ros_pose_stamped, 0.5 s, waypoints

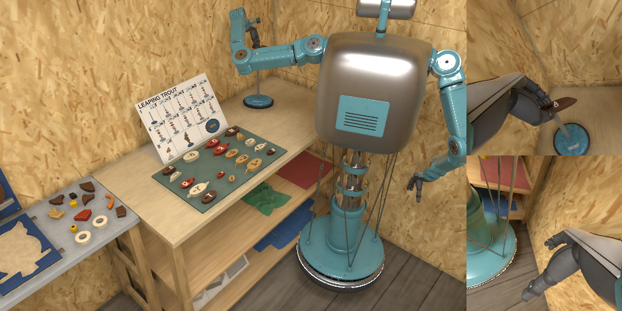R 100 -281 638, -28 3 -96, 91 34 -25, 96, tips 15 -12 123, 21 106 124, 4 106 125. L 321 604 1193, 8 -31 -95, -96 -26 0, 14, tips 15 -31 124, 21 -59 126, 4 -60 125. Base. Camera -1471 -97 1950, 71 35 -61, 41 -91 -5
right_pose: {position: {x: 0.0995, y: -0.2810, z: 0.6376}, orientation: {x: -0.569, y: -0.810, z: 0.066, w: 0.125}}
right_gripper: {position: 0.0960}
right_thumb: {thumb_x: 0.0151, thumb_y: -0.0120, thumb_z: 0.1231}
right_index: {index_x: 0.0212, index_y: 0.1056, index_z: 0.1242}
right_middle: {middle_x: 0.0041, middle_y: 0.1062, middle_z: 0.1253}
left_pose: {position: {x: 0.3206, y: 0.6036, z: 1.1934}, orientation: {x: 0.785, y: -0.598, z: 0.129, w: 0.100}}
left_gripper: {position: 0.0139}
left_thumb: {thumb_x: 0.0145, thumb_y: -0.0309, thumb_z: 0.1243}
left_index: {index_x: 0.0210, index_y: -0.0593, index_z: 0.1255}
left_middle: {middle_x: 0.0038, middle_y: -0.0603, middle_z: 0.1250}
base: {forward: 0.0000, left: 0.0000, turn_left: 0.000}

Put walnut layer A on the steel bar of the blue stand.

right_pose: {position: {x: 0.0996, y: -0.2810, z: 0.6376}, orientation: {x: -0.569, y: -0.810, z: 0.066, w: 0.125}}
right_thumb: {thumb_x: 0.0150, thumb_y: -0.0119, thumb_z: 0.1231}
left_pose: {position: {x: 0.3201, y: 0.6039, z: 1.0047}, orientation: {x: 0.782, y: -0.598, z: 0.140, w: 0.106}}
left_gripper: {position: 0.0004}
left_thumb: {thumb_x: 0.0159, thumb_y: -0.0384, thumb_z: 0.1224}
left_index: {index_x: 0.0203, index_y: -0.0530, index_z: 0.1237}
left_middle: {middle_x: 0.0039, middle_y: -0.0589, middle_z: 0.1242}
base: {forward: -0.0002, left: 0.0001, turn_left: 0.000}
